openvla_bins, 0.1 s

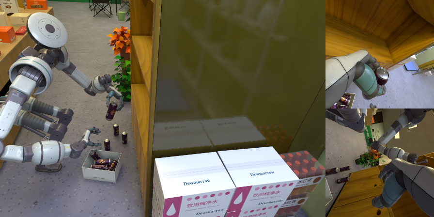R -487 224 1671, 57 20 80, -29 -86 42, 73, tips 21 11 153, 30 104 155, 5 104 155. L -360 -14 1614, -12 84 -52, -92 -29 -25, 49, tips 21 -23 153, 30 -91 154, 5 -93 154. Base. Camera 1657, 7 -82 -56

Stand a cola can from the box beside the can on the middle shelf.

128 129 129 129 127 128 156 128 128 128 128 128 128 128 128 128 128 126 128 127 128 128 73 128 128 128 128 128 128 128 128 128 128 128 128
